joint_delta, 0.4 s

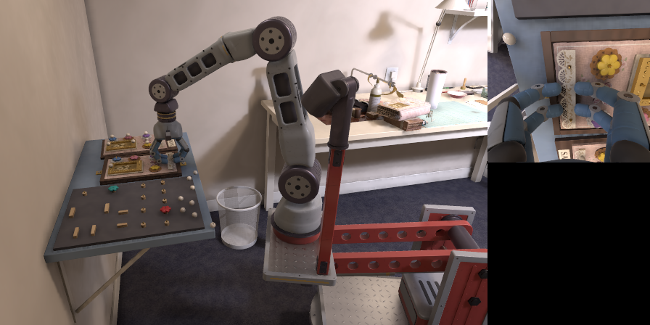R joints 9 8 113 1 58 -29, 753 -63 836, 1 2 -100, 94 33 2, 16, tips 18 -17 130, 18 15 130, -18 16 130, -18 -17 130. Torso joints 153. Base. Camera 387 1019 1382, 9 -89 -44, -99 -11 0

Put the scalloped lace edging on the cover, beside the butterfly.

R500502503500495500504t500498500i500502501m500502500r500498500 B500500500
